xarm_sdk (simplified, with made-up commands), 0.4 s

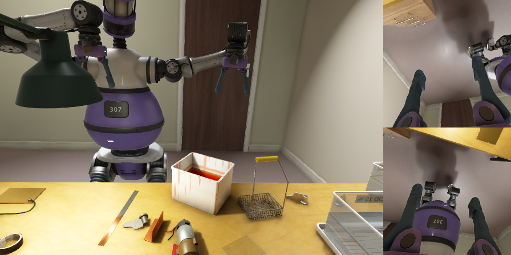R 445 16 284, 0 0 -100, 0 -100 0, 100. L 339 503 265, 0 0 -100, 0 -100 0, 100. Camera 1204 307 386, -95 5 -31, 4 100 4
right.set_servo_cartesian([444.5, 15.6, 284.4, -179.9, -0.1, -0.1])
right.set_gripper_position(850)
left.set_servo_cartesian([339.2, 503.1, 264.5, -180.0, 0.0, 0.0])
left.set_gripper_position(850)

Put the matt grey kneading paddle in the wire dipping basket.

right.set_servo_cartesian([444.6, 15.6, 247.3, -179.9, 0.0, -0.1])
left.set_servo_cartesian([339.2, 503.2, 228.3, -180.0, 0.0, 0.0])
